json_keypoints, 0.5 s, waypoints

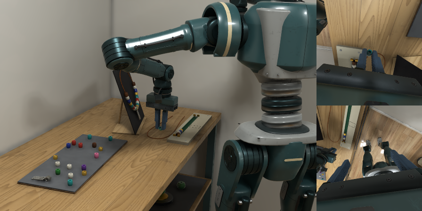R 284 49 361, 0 0 -100, 0 -100 0, 110. L 265 332 69, 3 1 -100, 61 79 2, 15. Base. Camera -1216 732 601, 93 -24 -28, -24 -97 4
{"right": {"points": [284.1, 49.0, 481.0, 284.2, 114.0, 361.0, 284.1, -16.0, 361.0]}, "left": {"points": [261.7, 331.7, 188.9, 276.0, 346.1, 69.4, 254.8, 318.8, 68.5]}, "base": [0.0, 0.0, 0.000]}

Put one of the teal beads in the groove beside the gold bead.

{"right": {"points": [284.2, 48.9, 480.9, 284.3, 113.9, 360.9, 284.1, -16.1, 360.9]}, "left": {"points": [305.8, 255.1, 165.4, 356.9, 238.3, 56.9, 338.7, 212.3, 57.0]}, "base": [-0.1, 0.0, 0.000]}
